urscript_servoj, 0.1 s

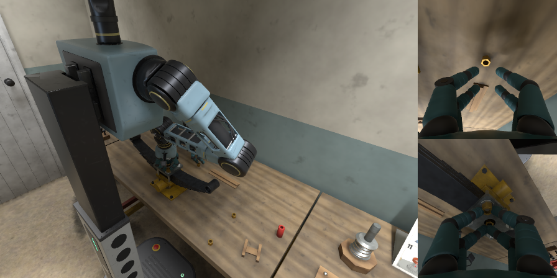R joints 31 32 -98 131 -165 86 144, 193 -18 151, 17 18 -97, -72 69 0, 10, tips 17 -13 130, 19 13 131, -19 4 127, -19 -5 127. L joints 62 14 -113 74 -112 42 90, 422 -3 50, 7 -24 -97, 95 30 0, 27, tips 18 22 131, 19 -22 131, -19 -22 131, -19 22 131. Torso joints 890. Base. Camera -245 -627 740, 64 56 -52, 66 -75 2
servoj([0.5420, 0.5662, -1.7121, 2.2948, -2.8781, 1.5087, 2.5102]) # right
rq_move(232) # right
set_thumb([0.017, -0.013, 0.130]) # right
set_index([0.019, 0.013, 0.131]) # right
set_middle([-0.019, 0.004, 0.127]) # right
set_ring([-0.019, -0.005, 0.127]) # right
servoj([1.0824, 0.2474, -1.9668, 1.2961, -1.9603, 0.7303, 1.5691]) # left
rq_move(193) # left
set_thumb([0.018, 0.022, 0.131]) # left
set_index([0.019, -0.022, 0.131]) # left
set_middle([-0.019, -0.022, 0.131]) # left
set_ring([-0.019, 0.022, 0.131]) # left
set_torso([0.890])
set_base([0.000, 0.000, 0.0000])

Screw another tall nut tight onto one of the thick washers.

servoj([0.5311, 0.5622, -1.7064, 2.2956, -2.8919, 1.5276, 2.5661]) # right
rq_move(255) # right
set_thumb([0.019, 0.012, 0.117]) # right
set_index([0.018, -0.026, 0.104]) # right
set_middle([-0.019, -0.024, 0.106]) # right
set_ring([-0.019, 0.023, 0.106]) # right
set_middle([-0.019, -0.021, 0.131]) # left
set_base([0.000, 0.000, 0.0001])
